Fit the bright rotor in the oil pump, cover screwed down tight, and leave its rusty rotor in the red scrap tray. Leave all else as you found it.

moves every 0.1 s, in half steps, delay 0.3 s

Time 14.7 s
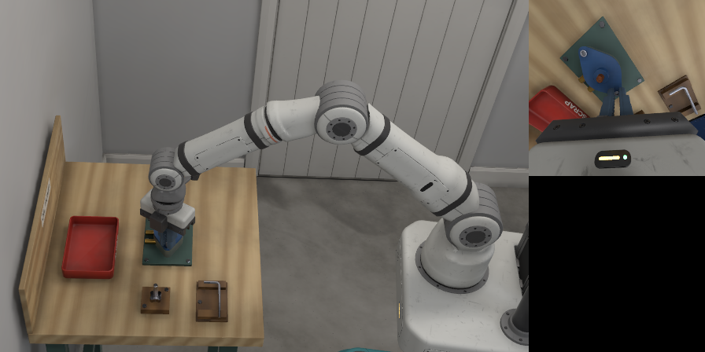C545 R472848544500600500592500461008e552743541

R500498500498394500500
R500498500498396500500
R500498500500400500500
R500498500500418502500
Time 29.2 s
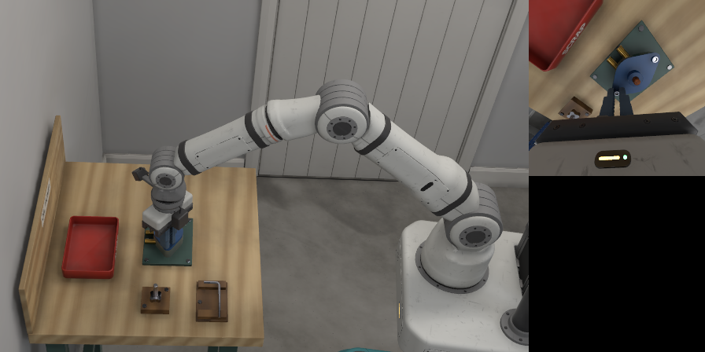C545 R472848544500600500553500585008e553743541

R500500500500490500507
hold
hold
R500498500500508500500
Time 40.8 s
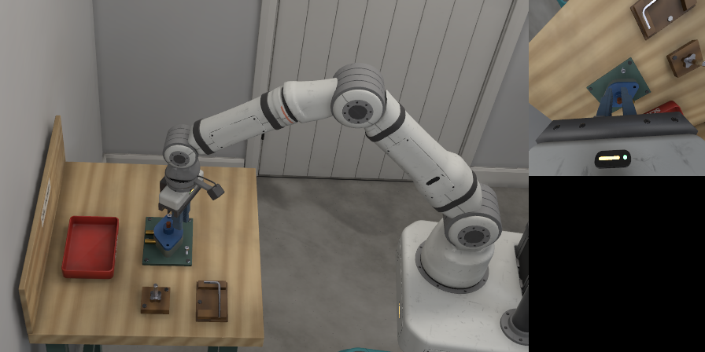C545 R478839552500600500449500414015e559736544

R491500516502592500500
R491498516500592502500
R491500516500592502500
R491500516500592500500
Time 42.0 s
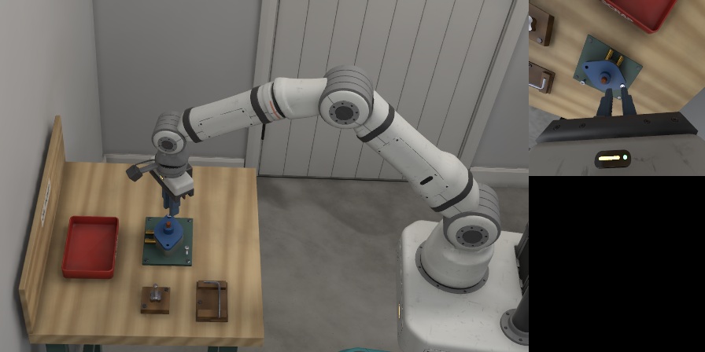C545 R472840563500600500454500589015e554742550

R498530500500520502500
R500524500500504502500
R502518500500500500485
hold
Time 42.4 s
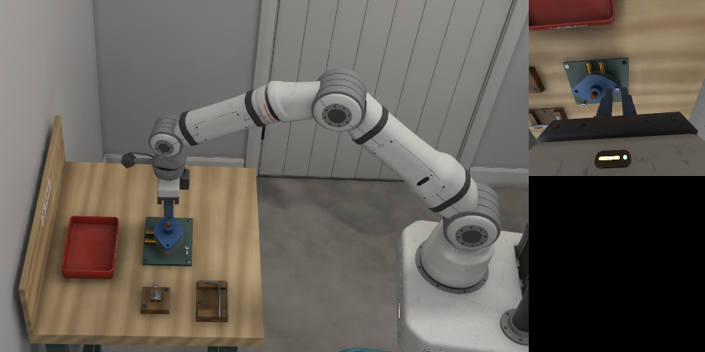C545 R471846565500600500494500600015e552745551

R500502500
hold
hold
hold
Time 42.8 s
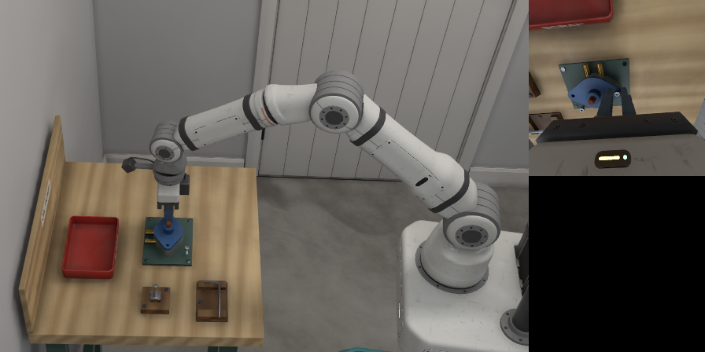C545 R471849565500600500494500600009e551746551

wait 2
R500498500500456500500
R500498500500412500500
R500498500500394500500
R500498500498392500500
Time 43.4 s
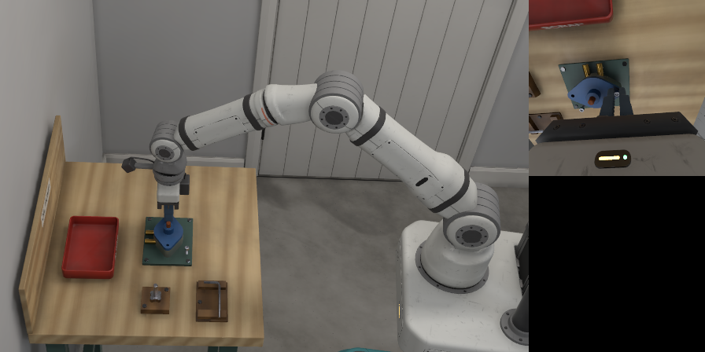C545 R471849565500600500491500600008e551746551

R500498500498392500500
R500498500500392500500
R500498500500392500500
R498498500500392500500
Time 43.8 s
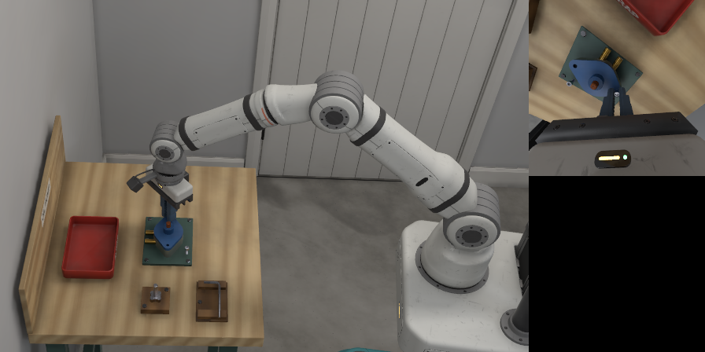C545 R471849565500600500424500565008e551746551

R498498500498392500500
R498498500498392500500
R498498500500392500500
R498498500500392502500
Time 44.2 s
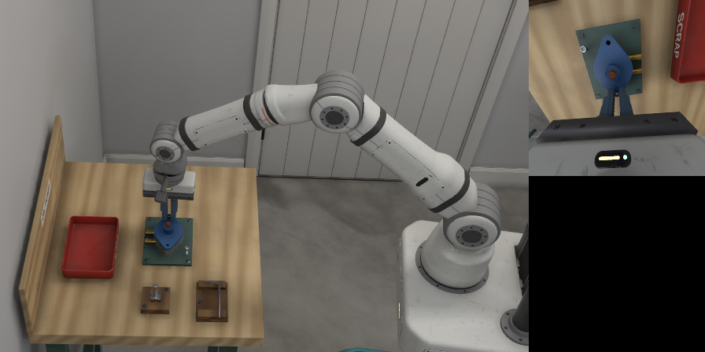C545 R471848565500600500400500491008e551746551

R498498500500392502500
R498498500500392500500
R496498500500392500500
R496498500498392500500
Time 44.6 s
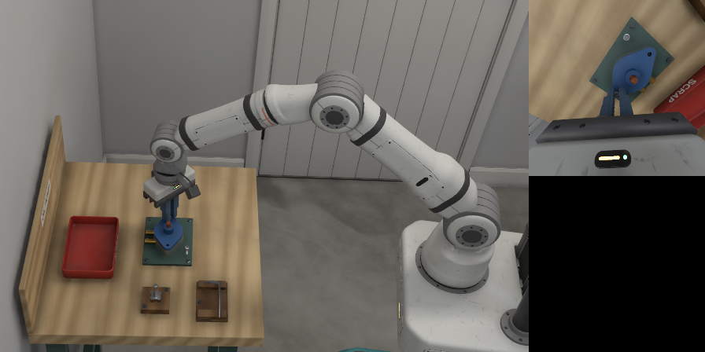C545 R471848565500600500445500417008e551745551

R496498500498392502500
R496498500500394502500
R496498500500394502500
R496498498500392500500
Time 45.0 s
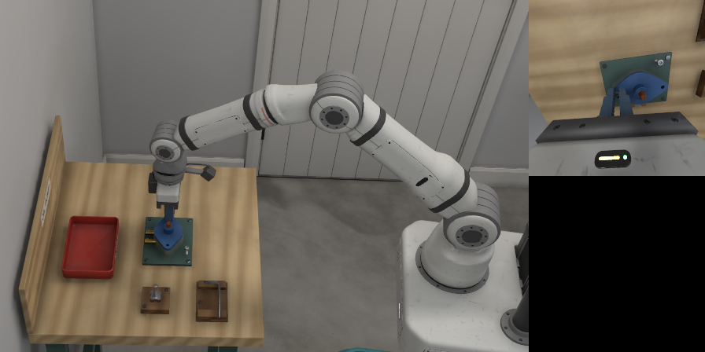C545 R471848565501600500511500401008e551746551

R496498498498392500500
R496498498498392502500
R498498498498392502500
R498498498500392502500
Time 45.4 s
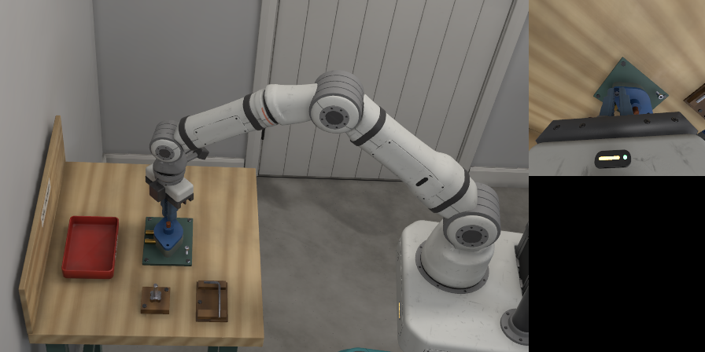C545 R471848565501600501578500438008e551746551

R498498498500392500500
R498498498498392500500
R498498498498392500500
R498498498498396502500
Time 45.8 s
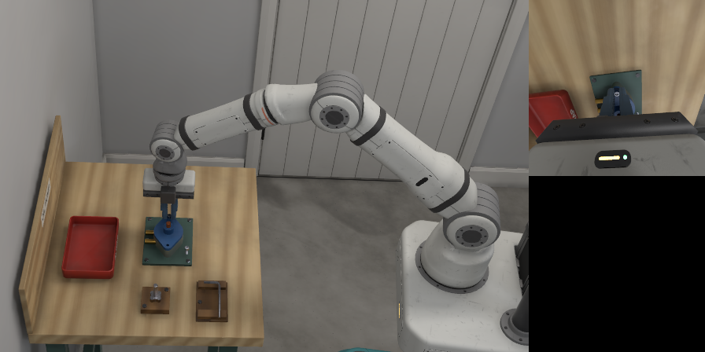C545 R471848565500600501599500512008e551746551

R498498498500416502500
R500498498500442500500
R500498498500464500500
R500498498498478500510
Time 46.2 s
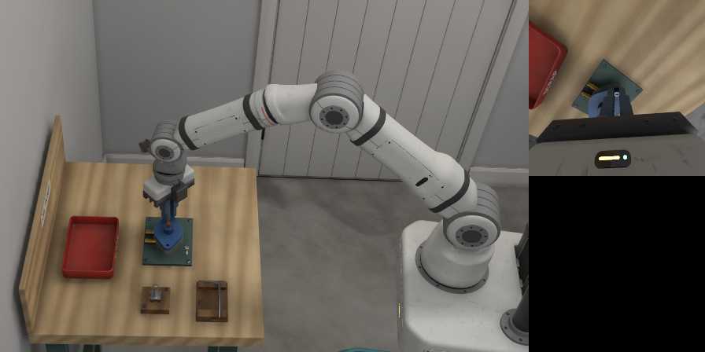C545 R471848565500600500559500581008e551746551

R500498498498490500507
hold
hold
R500500500500508500500
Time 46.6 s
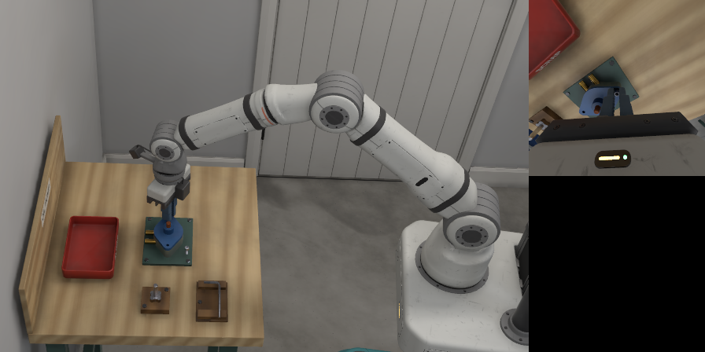C545 R471848565500600500542500591008e551746551

R500500500500546500500
R500500500502586500500
R502500500502606500500
R502500500500608500500
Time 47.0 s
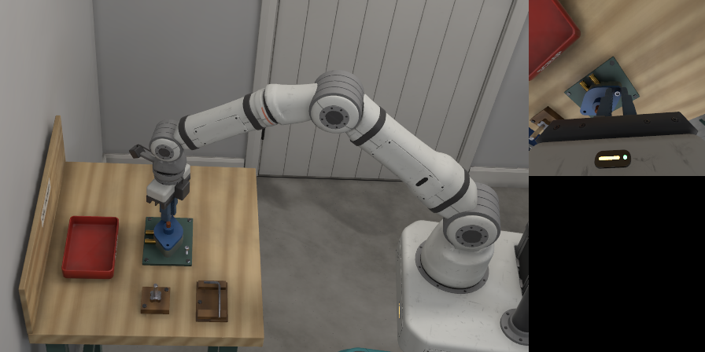C545 R471848565500600500547500588015e551746551

R500500500500608500500
R500500500500610500500
R500500500502610500500
R500498500502610500500
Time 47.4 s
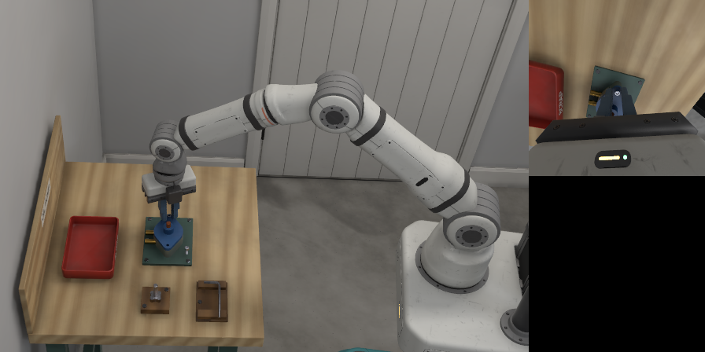C545 R471848565500600500595500531015e551746551

R500498500500610500500
R500500500500610500500
R502500502500608500500
R502500500500608500500
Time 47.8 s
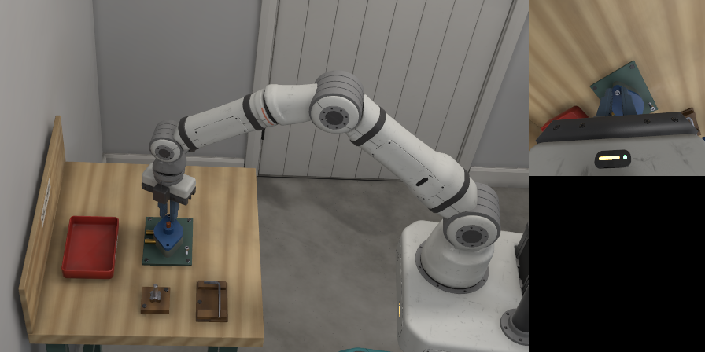C545 R471848565500600500588500453015e551746551

R500500500500610500500
R500500500502610500500
R500500500502610500500
R500498498500610500500
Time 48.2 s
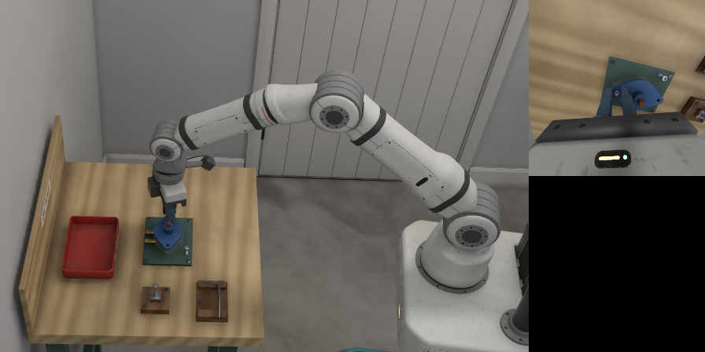C545 R471848565500600500527500404015e551746551

R500498500500608500500
R500500500500608500500
R500500500500610500500
R502500500500610500500
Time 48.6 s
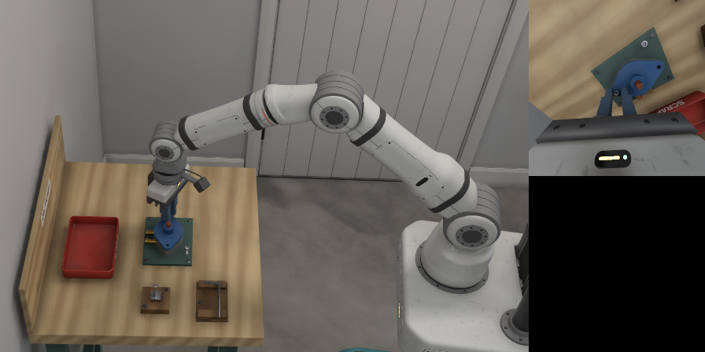C545 R471848565500600500449500414015e551746551

R502500500502610500500
R500498500502610500500
R500498500500610502500
R500500500500608502500
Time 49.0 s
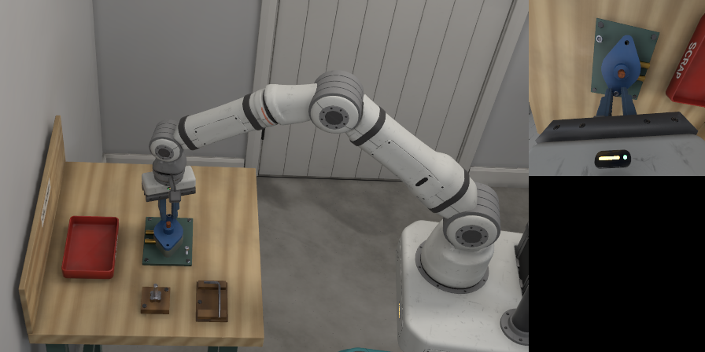C545 R471848565500600500403500477015e551746551

R500500500500608500500
R500500500500602500500
R500500500500566500500
hold
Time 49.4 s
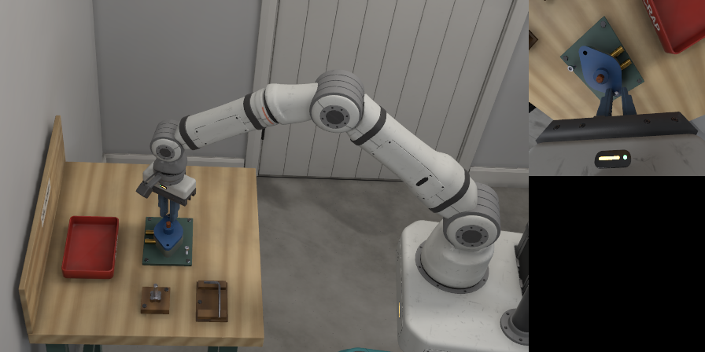C545 R471848565500600500416500554015e552745551

hold
R500500500500500500485
hold
hold
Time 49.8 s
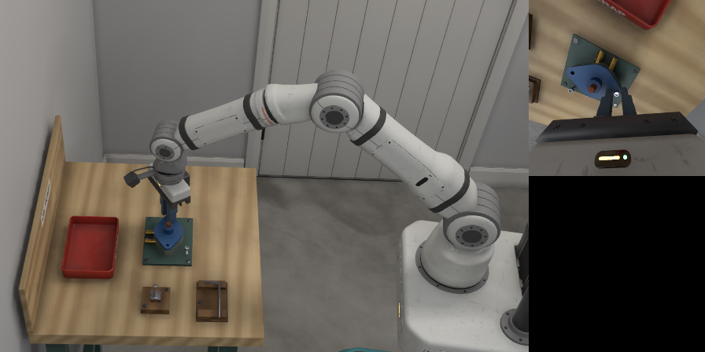C545 R471848565500600500443500582015e551746551

hold
hold
hold
hold
hold
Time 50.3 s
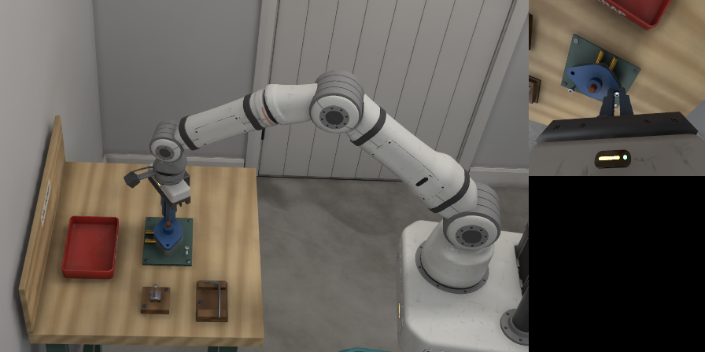C545 R471848565500600500443500582008e551746551

R500498500500456500500
R500498500500414500500
R500498500500398500500
R500498502500396500500
R500498502500394500500
R498498502500396500500
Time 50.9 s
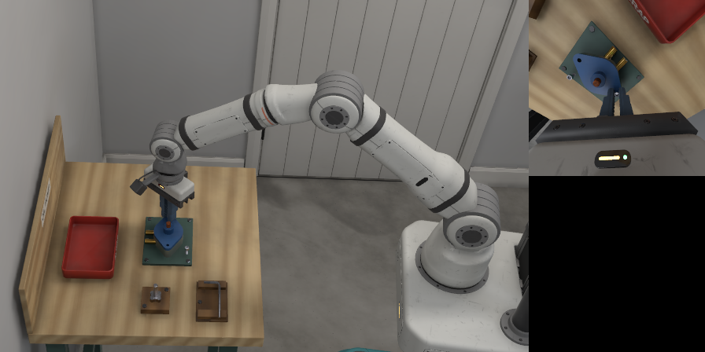C545 R471848565500600500415500553008e551746551

R498498502500396500500
R498498502500396500500
R498498502500396502500
R498498502500394502500
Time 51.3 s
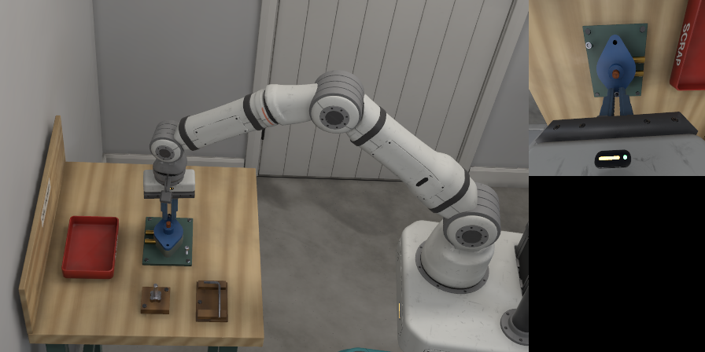C545 R471848565501600500405501470008e551746551

R496498502500394500500
R496498500500396500500
R496498500500396502500
R496498500498396502500
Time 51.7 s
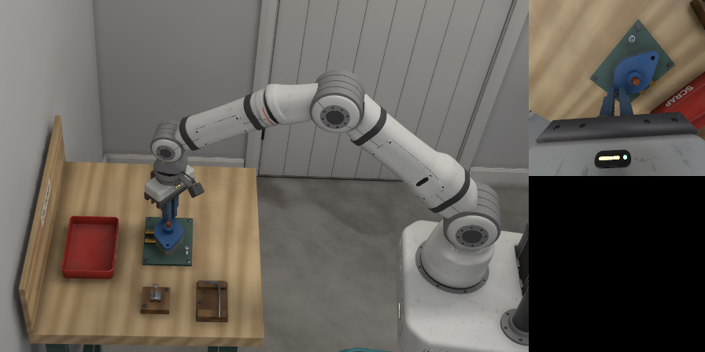C545 R471848565500600500444500417008e552745551

R496498500498396502500
R496498500500394502500
R496498498500394502500
R496498498500396500500
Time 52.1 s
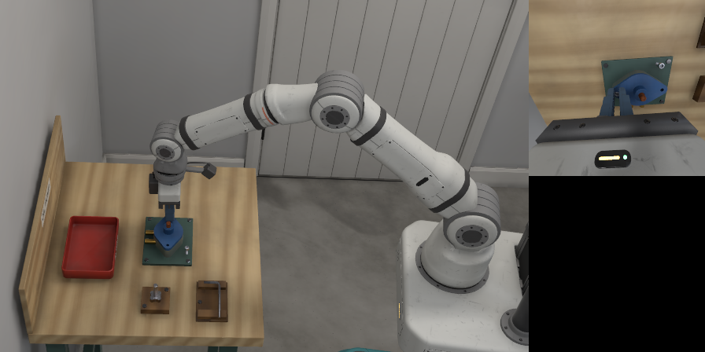C545 R472848565501600500517500402008e551746551

R496498498500396500500
R496498498498396502500
R496498498498394502500
R498498496498394500500
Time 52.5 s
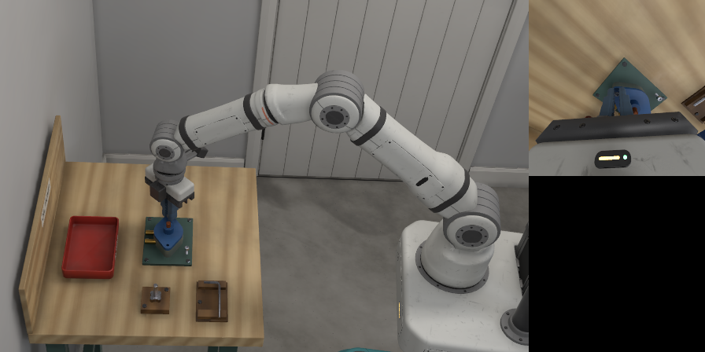C545 R471848565501600501586500450008e551746551

R498498496500396500500
R498498496498396500500
R498498496498396500500
R498498496498398500500
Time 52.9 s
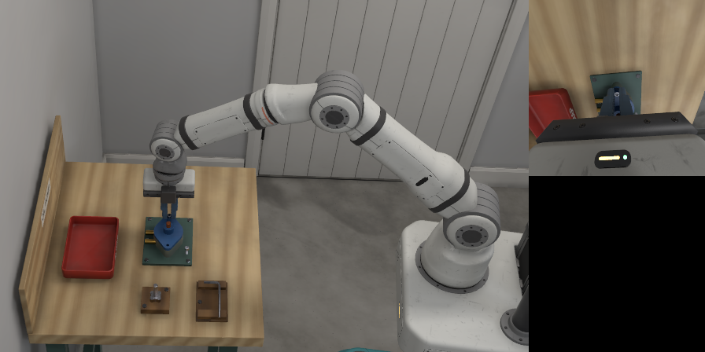C545 R471848565501600500599499515008e551746551

R500498498498418502500
R500498498498442502500
R500498498500466500500
R500498498500480500510
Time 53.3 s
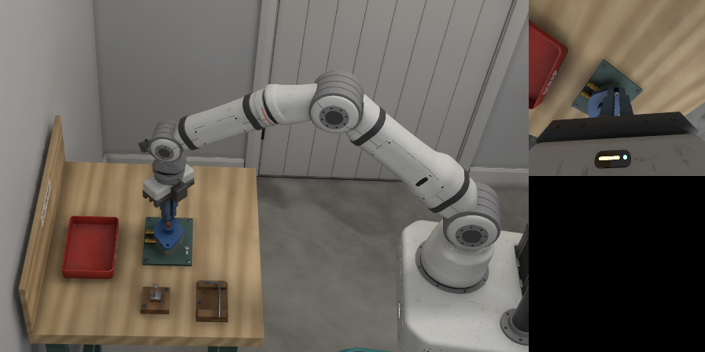C545 R471848565501600500563499578008e551746551

R500498498500490500507
hold
hold
R500500500500508500500
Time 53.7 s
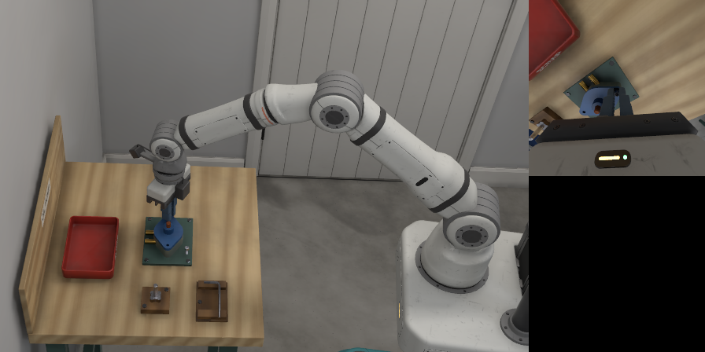C545 R471848565500600500543500590008e551746551

R500500500500544500500
R502500500500586500500
R502500500500606500500
R500500500500608500500
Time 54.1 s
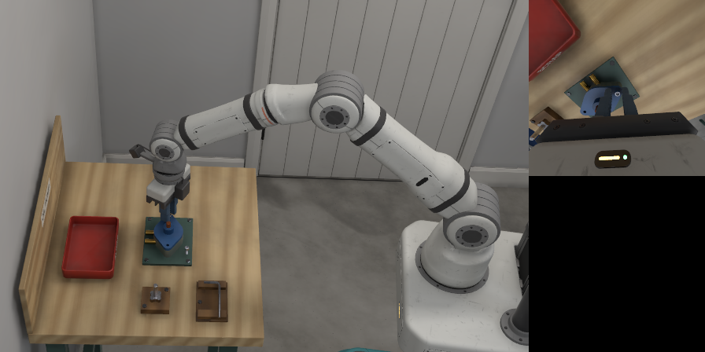C545 R471848565500600500547500588018e551746551

R500500500500610500500
R500500500500610500500
R500498500502610500500
R500498500502610500500
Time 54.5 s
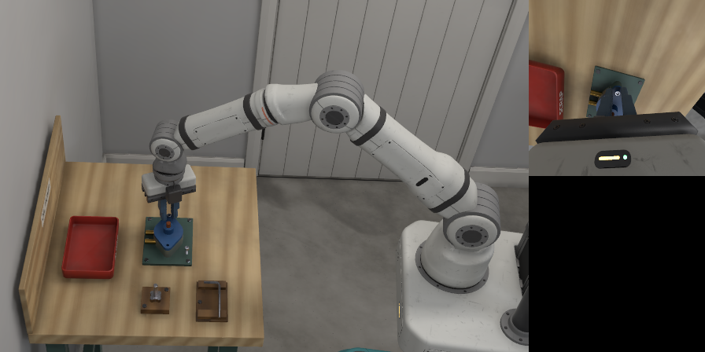C545 R471848565500600500595500531015e551746551

R500500500500608500500
R502500500500608500500
R502500500500610500500
R500500500500610500500
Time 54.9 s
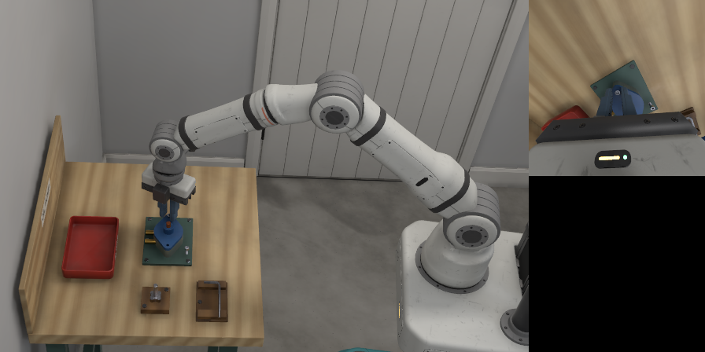C545 R471848565500600500588500453015e551746551

R500498500500610500500
R500500500500610500500
R500500500500610500500
R500500500500608500500
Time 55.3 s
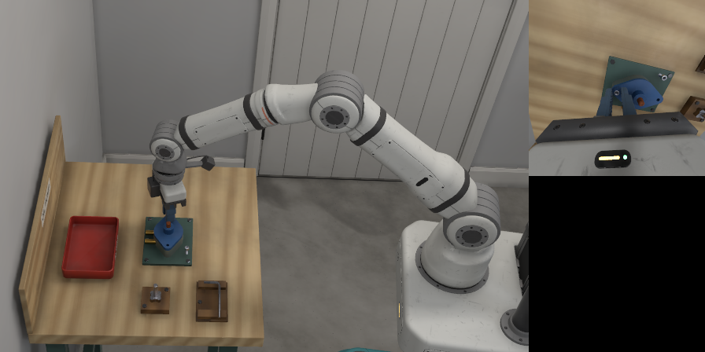C545 R471848565500600500527500404015e551746551

R500498500502608500500
R502498500502610500500
R502500500500610500500
R500500500500610500500
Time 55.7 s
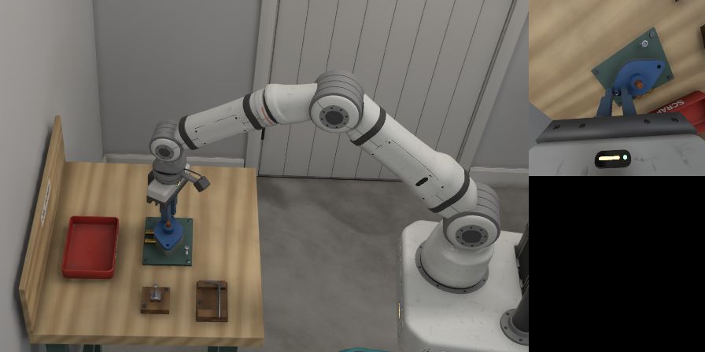C545 R471848565500600500450500414015e551746551

R500500500500610500500
R500500500500608500500
R500498500500608500500
R500498500502610500500
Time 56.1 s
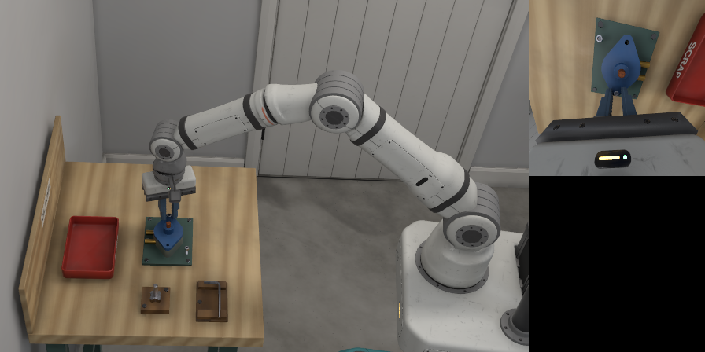C545 R471848565500600500403500477015e551746551

R500500500502610500500
R500500500500602502500
R500500500500564502500
R502498500500524500500
